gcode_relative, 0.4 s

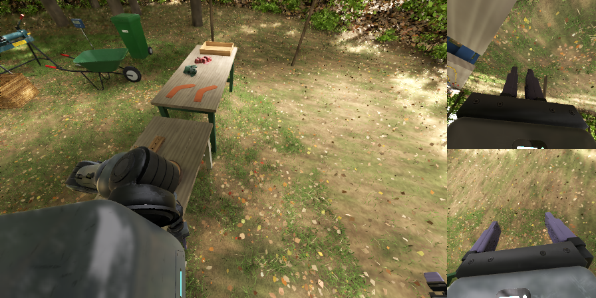R 732 -100 1169, 75 16 -64, 10 -99 -13, 94. L -18 181 819, 0 -56 -83, 97 20 -13, 20. Base. Head 80 52. Camera 173 74 1705, 11 61 -79, 98 -18 0

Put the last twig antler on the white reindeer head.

T2 G91 G1 X-67.5 Y8.3 Z5.2 A-3.1 B1.2 C-16.4 S19.6
